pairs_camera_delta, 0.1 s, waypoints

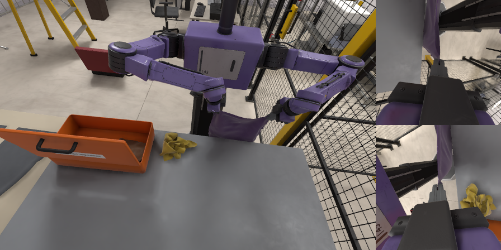R 129 -72 806, 19 29 94, -15 95 -26, 2. L 381 -35 792, -15 24 96, 15 -95 26, 2. Base. Camera 1657, 4 -62 -78

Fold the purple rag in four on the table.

R: position x=-7 y=+39 z=-19 rotation rx=-1.1 ry=-0.2 rz=-0.1 grip=-2 | L: position x=-7 y=+39 z=-19 rotation rx=-1.5 ry=-0.4 rz=+0.0 grip=-2 | base forward=-1 left=+0 turn_left=+0.0
